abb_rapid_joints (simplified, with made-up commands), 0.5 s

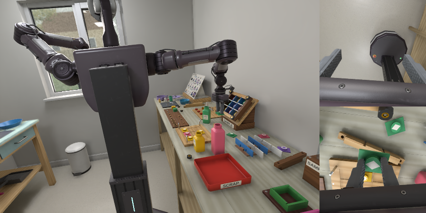R joints 78 115 -98 98 -70 3 -29, 213 -613 162, 0 0 -100, -98 -19 0, 28. L joints -27 138 40 111 -75 39 144, 442 255 406, 0 0 -100, 0 -100 0, 110. Torso joints 871. Base. Camera -751 -105 552, 95 -10 -30, -14 -99 -10
T_ROB_R: MoveAbsJ [78.3,115.2,-98.4,97.6,-70.2,2.6,-28.8], v10, fine, tool0;
T_ROB_R: g_MoveTo 27.7;
T_ROB_L: MoveAbsJ [-27.4,138.0,40.1,110.9,-74.5,38.8,144.4], v10, fine, tool0;
T_ROB_L: g_MoveTo 110.0;
Set_torso [871.4];
Set_base [0.0,0.0,0.0];

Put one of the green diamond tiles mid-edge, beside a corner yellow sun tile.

T_ROB_R: MoveAbsJ [77.7,108.7,-105.7,107.4,-62.6,-4.0,-15.4], v200, fine, tool0;
T_ROB_R: g_MoveTo 23.7;
T_ROB_L: MoveAbsJ [-27.4,138.0,40.0,110.9,-74.5,38.8,144.3], v10, fine, tool0;
